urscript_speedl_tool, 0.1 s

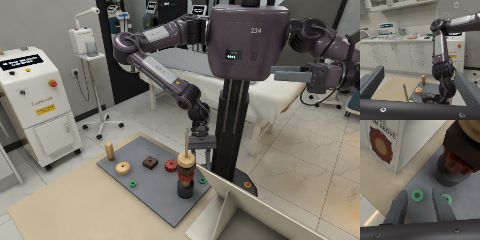R 82 572 558, 4 83 -55, -100 0 -8, 38. L 250 189 518, -95 7 30, 31 21 93, 110. Base. Camera 1448, 0 54 84, 100 -1 0

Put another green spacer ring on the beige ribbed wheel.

speedl(in_tool([-0.009, -0.017, 0.062, 0.00, -0.03, -0.02]), a=5) # right
rq_move(168) # right
speedl(in_tool([0.002, 0.003, 0.003, 0.00, 0.00, 0.00]), a=5) # left
rq_move(0) # left
set_base([0.000, 0.000, 0.00])
